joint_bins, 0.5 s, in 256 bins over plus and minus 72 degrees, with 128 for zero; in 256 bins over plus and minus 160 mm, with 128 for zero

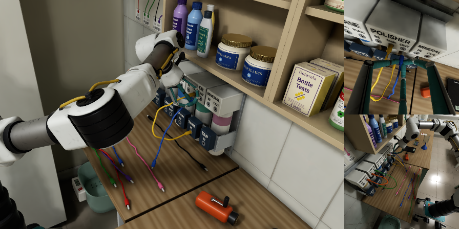R joints 132 47 -112 90 -92 69 -33, 720 -232 270, 62 -4 -79, -20 -97 -11, 7, tips 0 -14 197, 7 6 197, 0 7 194. Torso joints 288. Base. Camera 126 -899 780, 51 67 -54, 82 -56 8

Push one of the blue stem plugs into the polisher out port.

128 128 128 128 128 128 128 23 128 128 128 128 128 128 128 128 128 128 128 128 128
